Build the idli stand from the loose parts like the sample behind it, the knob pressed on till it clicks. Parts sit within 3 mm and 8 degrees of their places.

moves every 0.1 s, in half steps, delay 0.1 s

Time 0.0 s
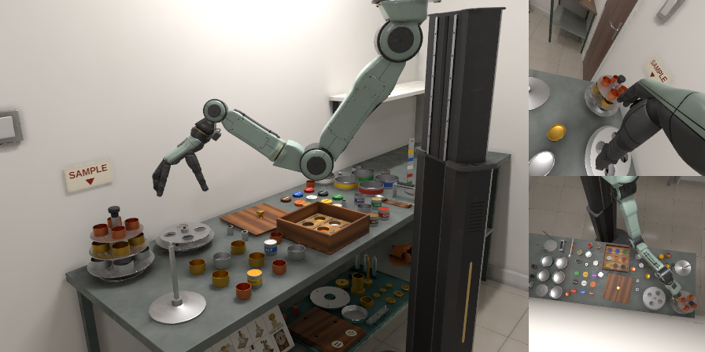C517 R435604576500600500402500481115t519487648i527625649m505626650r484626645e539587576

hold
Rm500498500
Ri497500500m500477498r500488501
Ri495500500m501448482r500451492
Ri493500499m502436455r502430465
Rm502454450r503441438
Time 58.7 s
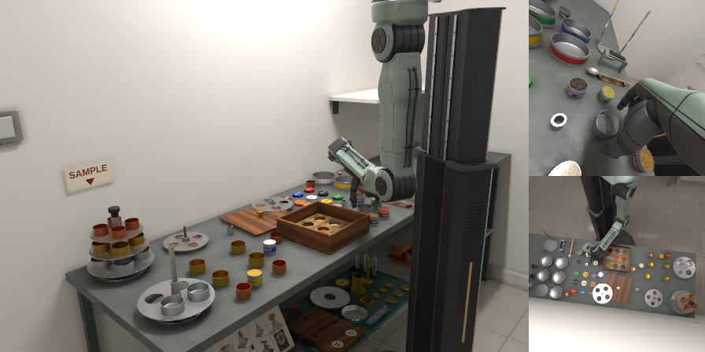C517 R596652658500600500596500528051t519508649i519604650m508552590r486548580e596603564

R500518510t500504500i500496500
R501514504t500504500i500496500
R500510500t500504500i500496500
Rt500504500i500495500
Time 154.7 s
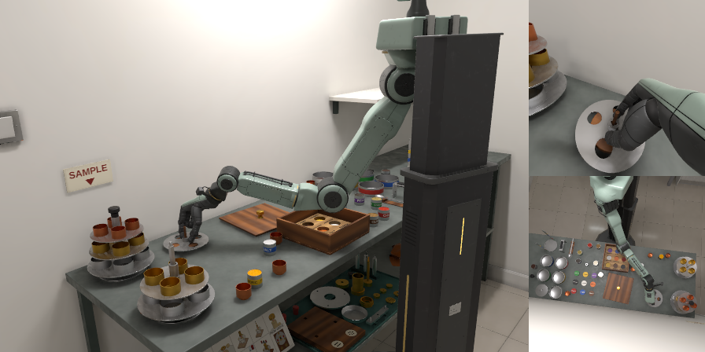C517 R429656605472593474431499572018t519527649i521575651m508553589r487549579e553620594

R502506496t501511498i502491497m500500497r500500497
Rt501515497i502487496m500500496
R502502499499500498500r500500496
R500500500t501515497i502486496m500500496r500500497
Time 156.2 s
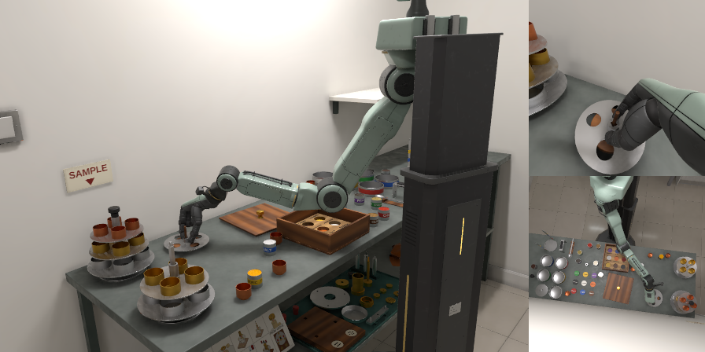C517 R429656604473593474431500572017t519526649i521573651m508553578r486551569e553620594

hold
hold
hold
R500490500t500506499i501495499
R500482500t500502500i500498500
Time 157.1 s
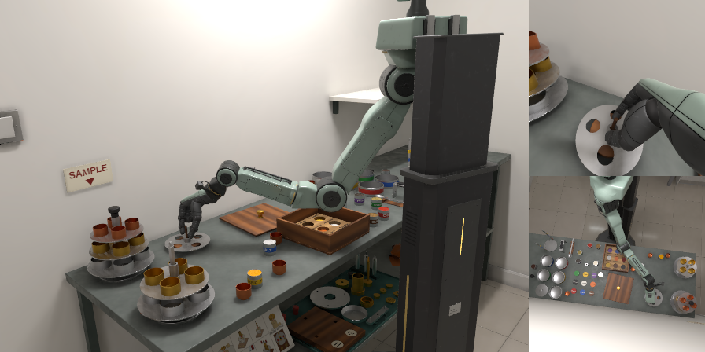C517 R429651604473593474431500572018t519526649i521573650m508553578r486550569e553620594

R500478500500496500500t500494500i498513500m500499508r500498507
R501474502500492500500i499510500r500499506
R501468504500484500500t500498500m500501505r500499504
R503464508500478500500t500501500m500500503r500500503
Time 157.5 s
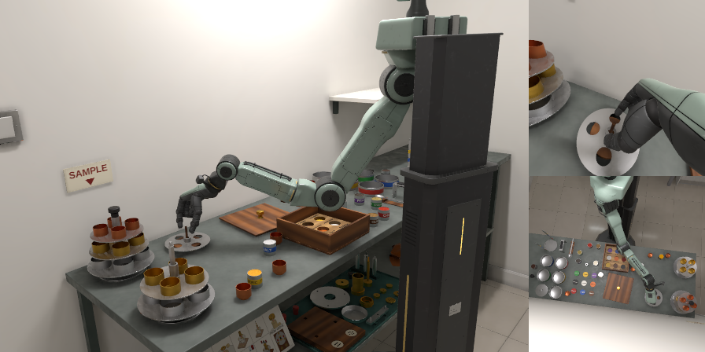C517 R430646604474593473428500569030t519520649i520587650m508552586r487548577e552619595

R509474511500472500500m499500503
R511494511500472500500t501503500
R506524508500482500500t500503500
R502548503499492498500
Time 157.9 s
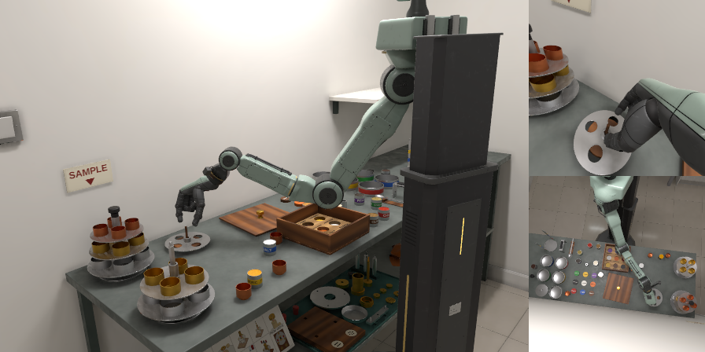C517 R431642606479593469416499554029t519522649i520588650m508552589r487548580e551619598

R500550500
R500540500
R500522500
hold
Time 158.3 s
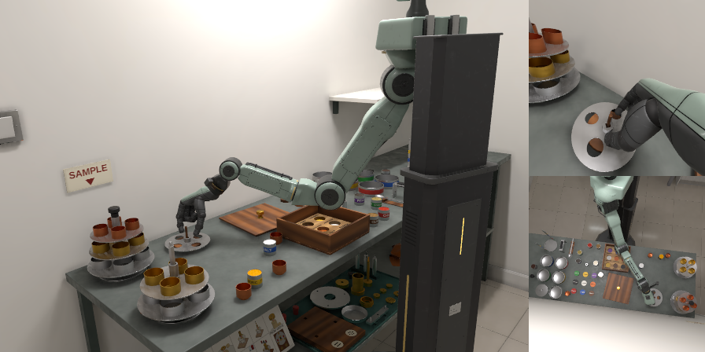C517 R431652606481593468415501552027t519524649i520588650m508552589r487548580e553620599

hold
hold
hold
R499508496t500504500i500495500
R498514491t500505500i500494500
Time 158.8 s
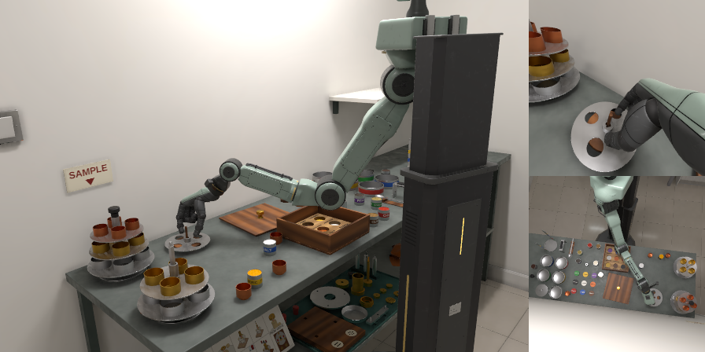C517 R431653606481593468415500552027t519524649i520588650m508552589r487548580e553620599

R498516491t500505500i500494500
R498512491t500505500i500493500
R500510493t500505500i501493500
R499508496t500505500i501493500
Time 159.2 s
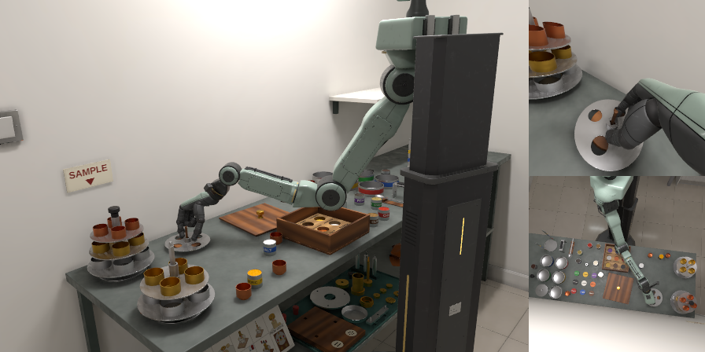C517 R431656604481593468415500552017t519530649i520580651m508552589r487548580e553620598

Rt500505500i501493500
R500506500t500506499i500498499
Rt500506500
Rt500503499i501494499
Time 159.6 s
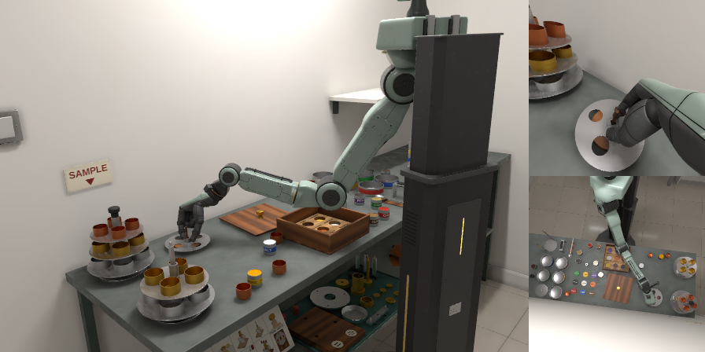C517 R431656604481593468415500552011t520534649i521576651m507552589r487548580e553620598

R500506500t500507498i502488498m500500498r500500498
Rt500511497i502483496m501500496r500500496
Rt500513496i502484495
R502506496m500500496r500500496
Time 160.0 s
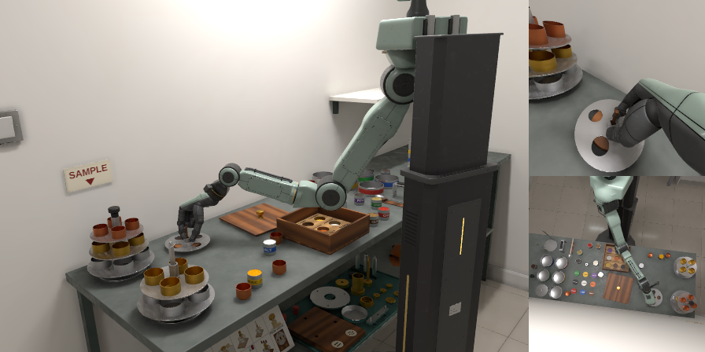C517 R431656604481593468415500552010t520535649i521574651m508552586r487549577e553620598

R502504496m500500496r500500497
R502492499m500500496r500500497
R502476499m500500496r500501497
R500456500t501511498i502488497m500500496r500501497
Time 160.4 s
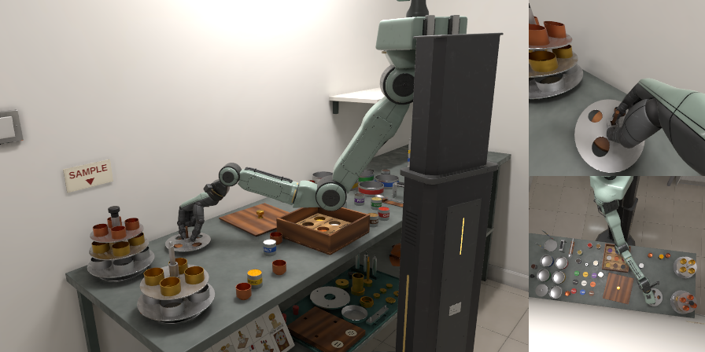C517 R431655604481593468415501552010t519534648i521574650m508552582r487549573e553620598

R501448502t501508499i501492498r500501497
R501446502t501510498i501491498m500501497r500501497
R500446500t501511497i501489497
R499448496500498500500t502513497i502488497m500501498r500501498
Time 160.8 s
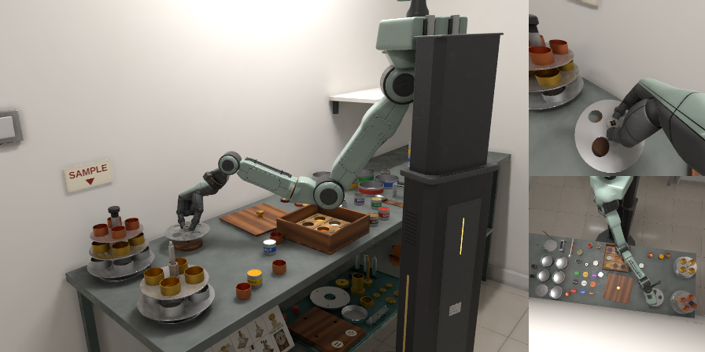C517 R431644604481593468415500552010t519534649i521574651m508553577r486550569e552619598

R500448487500496500500t501514497i502486496r500502499
R502448460500492500500
R505450431500488500500
R506456412500484500500t502514496
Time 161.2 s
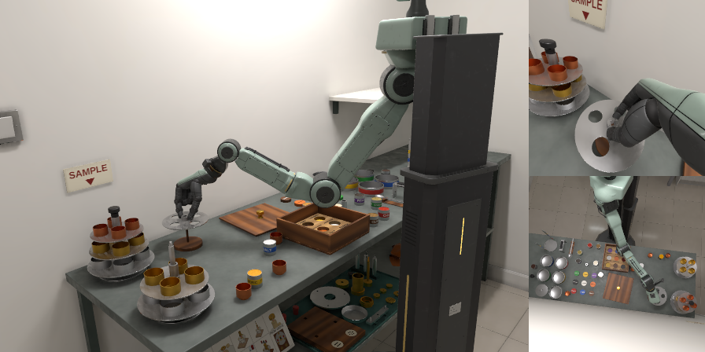C517 R431633598482593467413500548010t519535649i521574651m508554576r486552568e549617597

R506458405500480500500
R507462404500478500500
R507464404499478498500
R507462404499478498500
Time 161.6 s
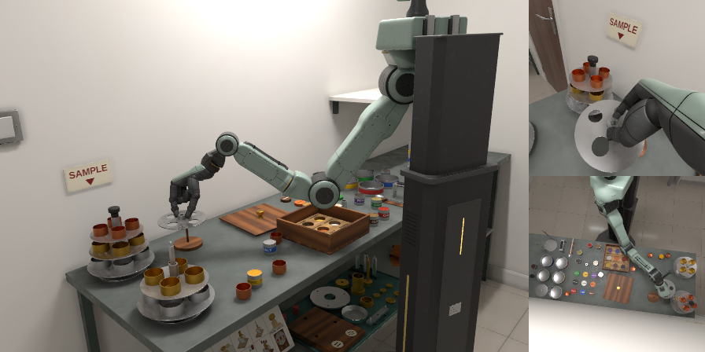C517 R433624577487593466406500535010t520535649i521574651m508554576r486552568e546615591

R507462404500476500500
R506464405498476501500
R506464405497476500500
R507464404499476498500
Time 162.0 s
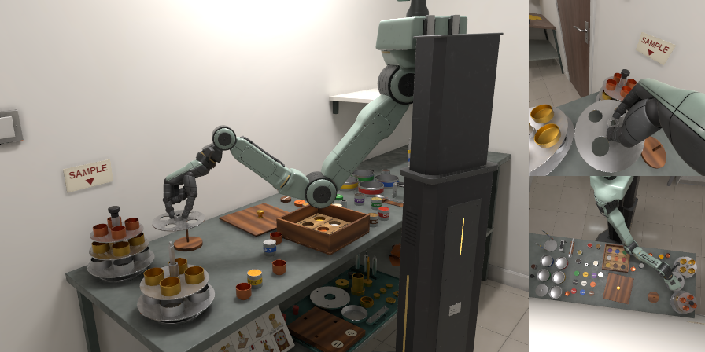C517 R435616555493593463402500518010t520535649i521574651m508554576r486552568e542612584

R507464404500476500500
R507464404498478501500
R507464404497478500500
R507466404500478500500
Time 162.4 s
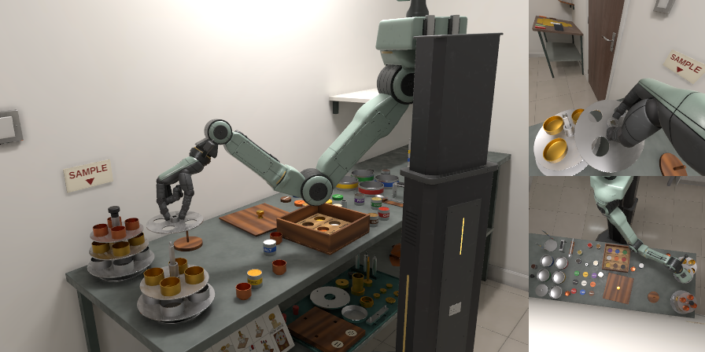C517 R437608534500593463400500501010t520535649i521574651m508554576r486552568e537607576

R507474404500480500500
R507490407498484501500
R507508417498486501500
R504524446500490500500
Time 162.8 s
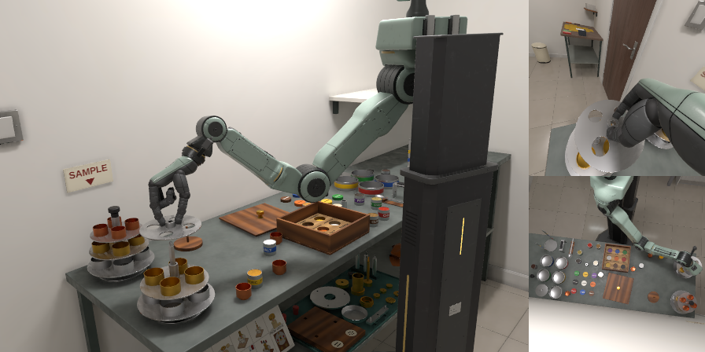C517 R438605512505593463401500486010t520535649i521574651m508554576r486552568e533601567

R501530479498494501500
R500522497
hold
hold
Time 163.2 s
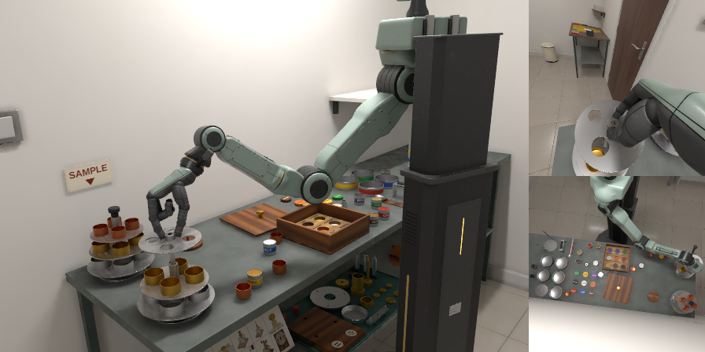C517 R439610507507593463402500482010t520535649i521574651m508554576r486552568e534601564

hold
hold
hold
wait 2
R500500500500502500500
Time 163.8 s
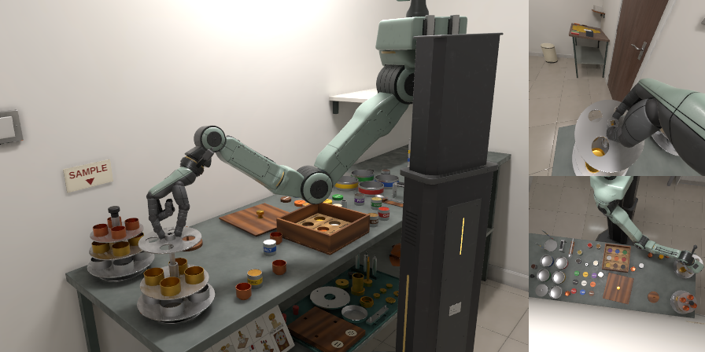C517 R439610508506593463402500482010t520535649i521574651m508554576r486552568e534601564

R500504500
R500506500500502497500
R498510501501500492500
R496510501501500489500
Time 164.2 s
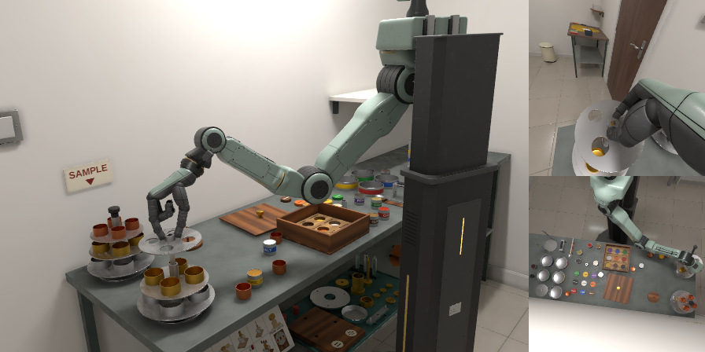C517 R439611508507593463401500483010t520535649i521574651m508554576r486552568e534601564

R493512500499500488500
R496512501500500493500
R498510501
hold
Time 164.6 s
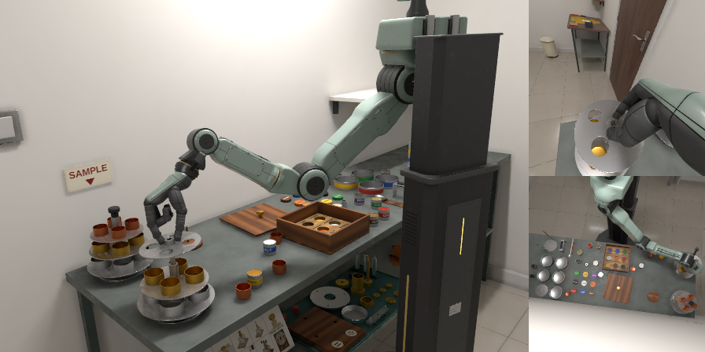C517 R438614508514592463402508483010t520535649i521574651m508554576r486552568e532598564

R503504500
R506504501
R507502500500500503500
R507500500500500507500
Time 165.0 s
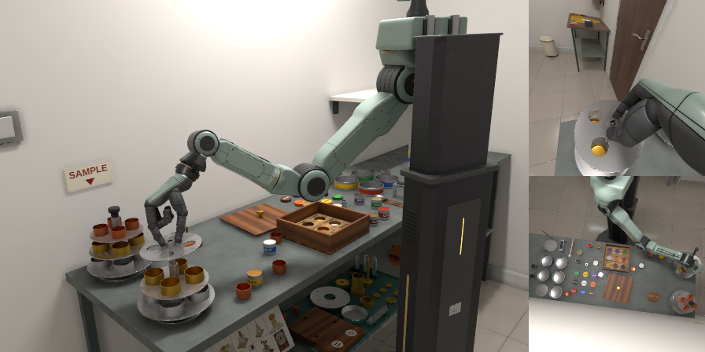C517 R438615508514592463402508483010t520535649i521574651m508554576r486552568e532599564

R508500501500500510500
R506500501500500510500
R503502500499500508500
hold
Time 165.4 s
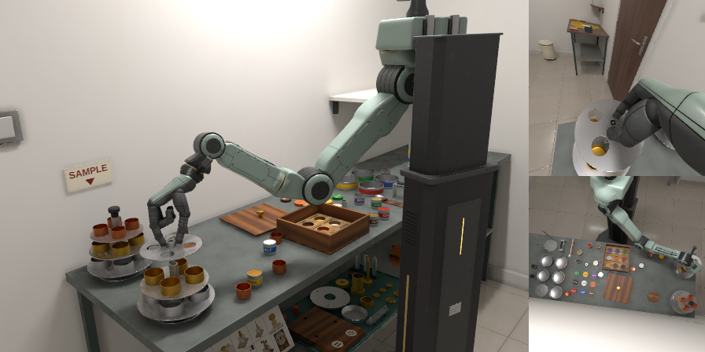C517 R439615508507593463401501483010t520535649i521574651m508554576r486552568e536603564

R500500500
hold
hold
hold
hold
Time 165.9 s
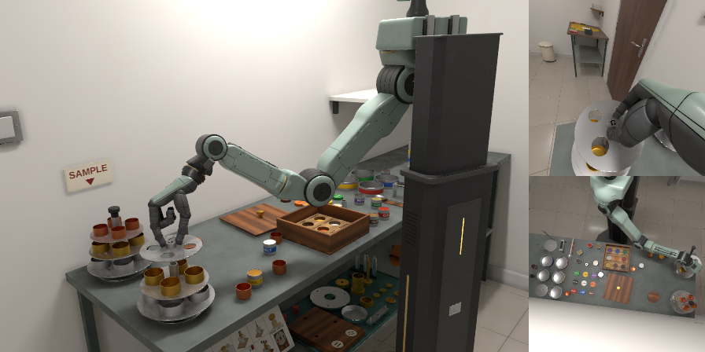C517 R439615507506593463401499483010t520535649i521574651m508554576r486552568e536604565

R500518500
R500538500
R501546502
R501540502
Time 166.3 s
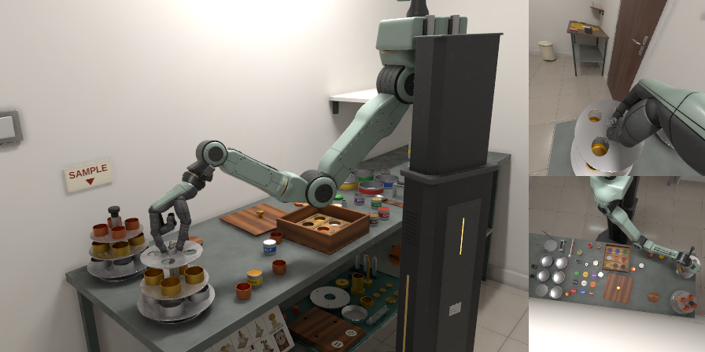C517 R439621507506593463401500483010t520535649i521574651m508554576r486552568e538605565

R500528500
R500518500
hold
hold
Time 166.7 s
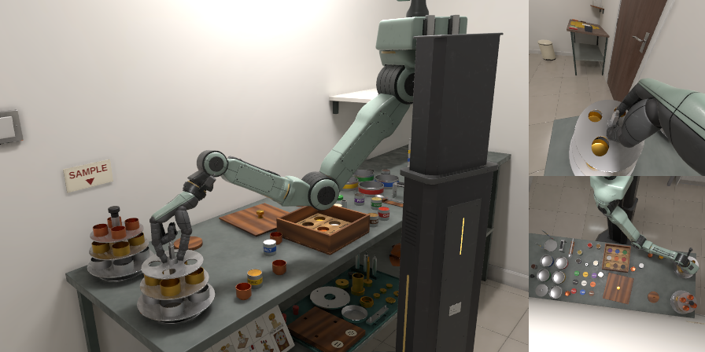C517 R439627507506593463401499483010t520535649i521574651m508554576r486552568e540607566

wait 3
Rt501506499i501492498
Rt501500500i500499500
Rt500499500i500501500
hold
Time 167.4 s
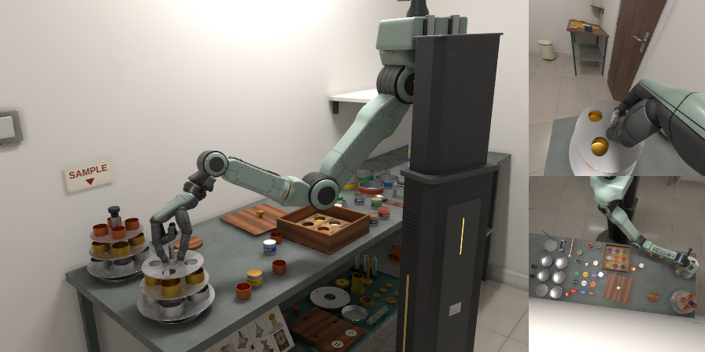C517 R439627508506593463401499483011t520534649i521575651m508554576r486552568e540607566

R500498500t499500500i500501500
R500494503t500499500i500501500
R496484518t500495499i499505499m500500501r500500501
R500474536t500492500i499509499m500501504r500498505
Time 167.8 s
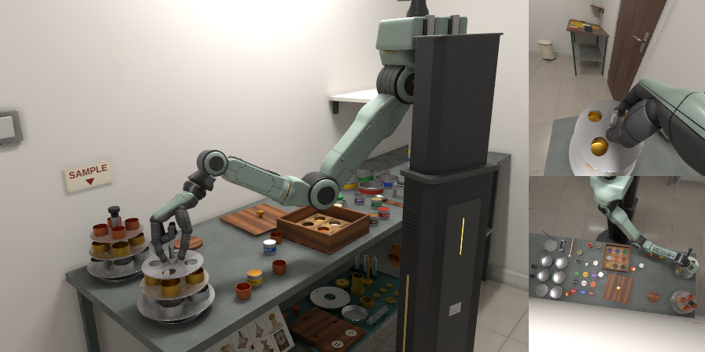C517 R439626508506593463401500483014t520532649i521577651m508554576r486552568e539607566

R522468546497502500500t500491500i499510499m500500506r500499506
R551472547499504498500t499495500m500499509r500499506
R575482546500510500500t500499500r500499506
R591496544502516499500t500501500m500500503r500498505
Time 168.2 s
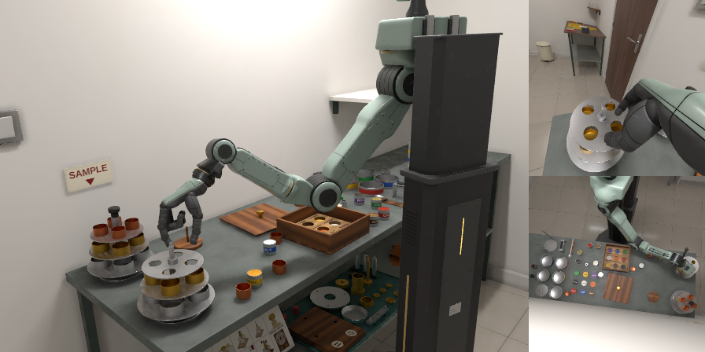C517 R445619518504592462401499486027t519524649i520587650m508553584r487551574e542610570

R598508543500518497500m499500503r500498504
R598512546502520499500t500501500i500499500
R593516552501518502500
R585520561500514507500m500500502
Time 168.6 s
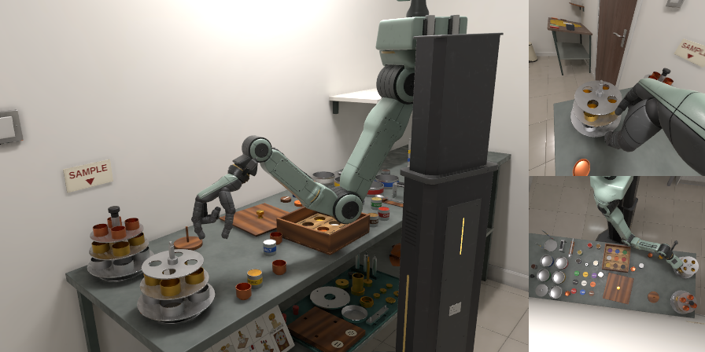C517 R466621528498592462400498501026t520525649i520587650m508553588r487548579e559622575

R563528573502512516500
R545532582503510523500
R536526590503512520500
R536518596503514513500
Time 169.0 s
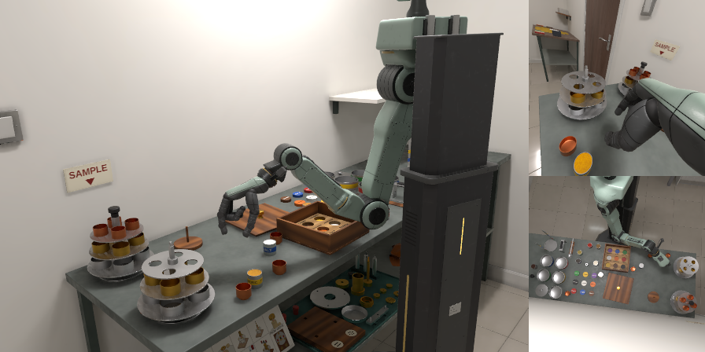C517 R478627545482591464402485510025t520525649i520587650m508552589r487548579e582632584

R534512597501518504500
R533508599499522496500
R534502600498526491500
R535502599500530490500
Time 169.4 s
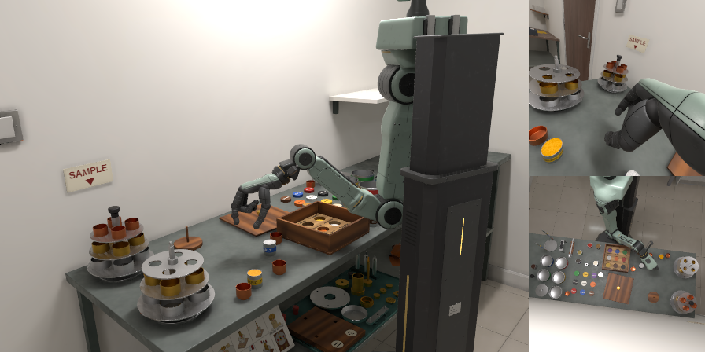C517 R486629567475591466405483524025t520525649i520587650m508552589r487548579e598634589

R535502599500532490500
R535500599497534490500
R535500599497534490500
R534500600497532490500
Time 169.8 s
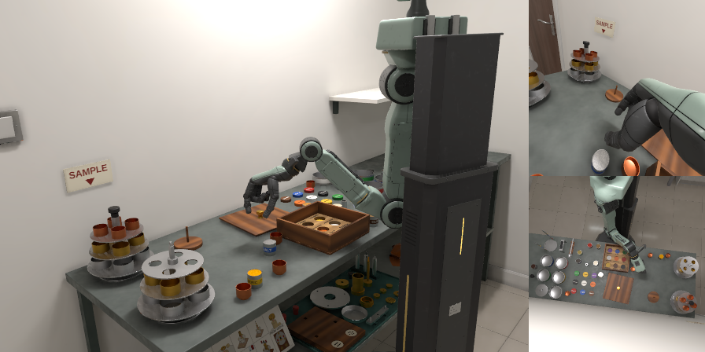C517 R493629589474592470412490547025t520525649i520587650m508552589r487548579e604634590

R535502602496532491500
R537502600496532491500
R538500599497528492500
R538500599498524494500
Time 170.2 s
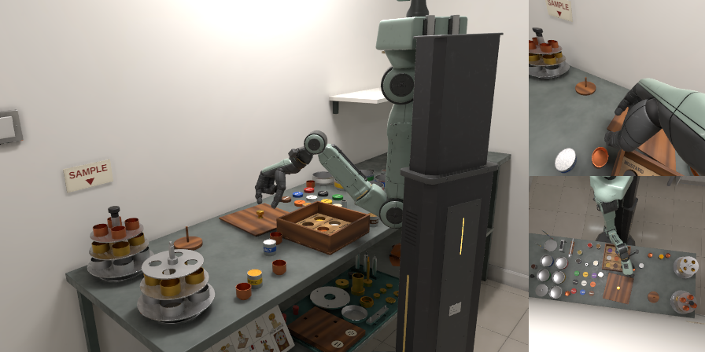C517 R501629611473592473425497566025t520525649i520587650m508552589r487548579e605634590

R538500599499524496500
R541500597500524497500
R544500594500526497500
R547500595502530499500
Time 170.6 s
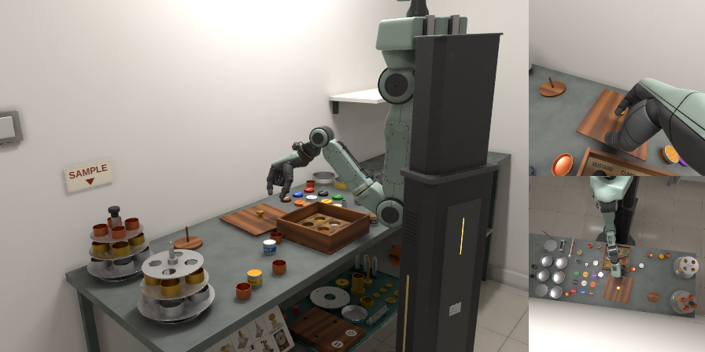C517 R510629633470592476438500579025t520525649i520587650m508552589r487548579e604634591

R550500592502528499500
R555502589502524499500
R563502585502524499500
R569504581502526499500
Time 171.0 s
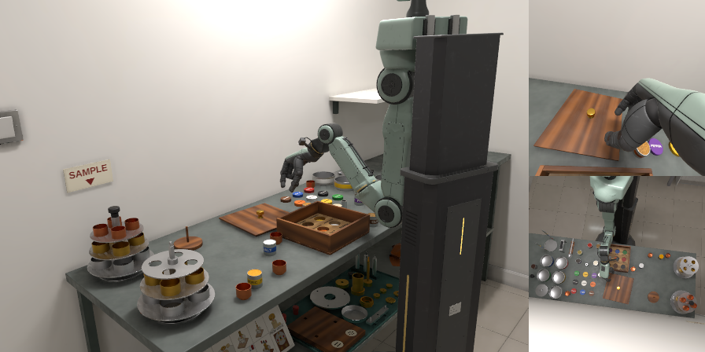C517 R522629653466592482455500589025t520525649i520587650m508553589r487548579e604634591

R578508566502520499500
R587516552502514499500
R586518540502502499500
R577518532502492499500
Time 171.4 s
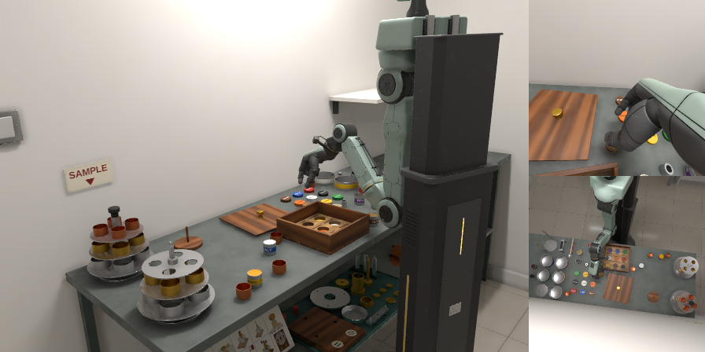C517 R540631666464592487466500594025t520525649i520587650m508553589r487548579e606634589

R572520528500488497500
R572522525500484497500
R574520524502482499500
R578524523502482499500
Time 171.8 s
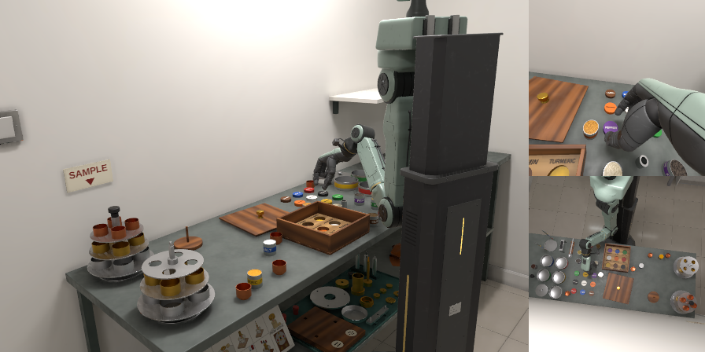C517 R556636672466592483456500590025t520525649i520587650m508553589r487548579e606634587

R585530526500482497500
R586538527499486498500
R581546524499490498500
R563548517
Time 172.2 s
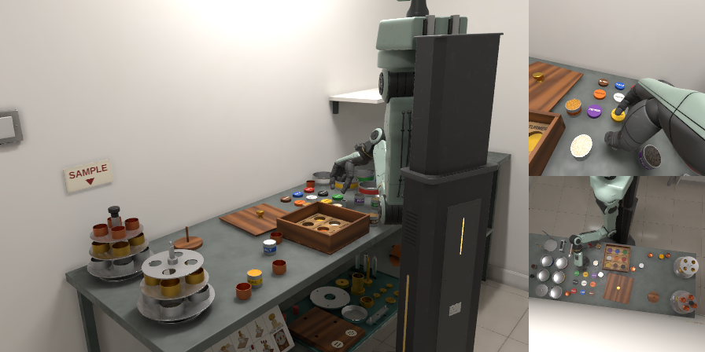C517 R575643678468592480446500584025t520525649i520587650m508553589r487548579e605634592

R537544509
R515532503
R503516500
hold
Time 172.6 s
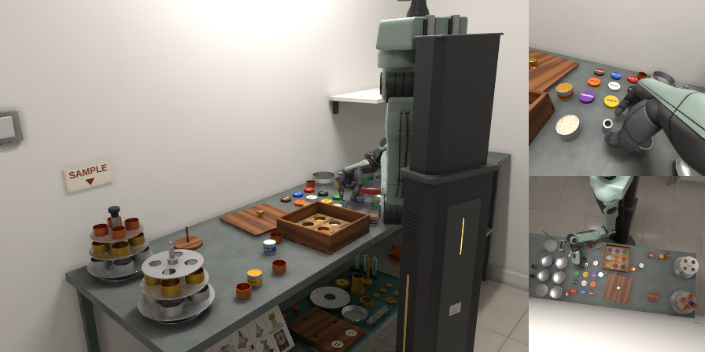C517 R582651679468592479444500583025t520525649i520587650m508553589r487548579e605634592

hold
hold
hold
R496508498t500503500i500497500
R492518496t500505500i500495500
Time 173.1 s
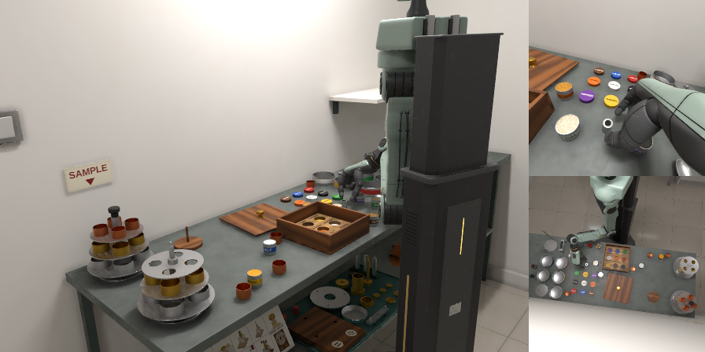C517 R582652679469593479445500583025t520525649i520587650m508553589r487548579e605634591

R491520494
R492516493t500504500i500495500
R494512495t500504500i501495500
R495508496t500504500i501495500
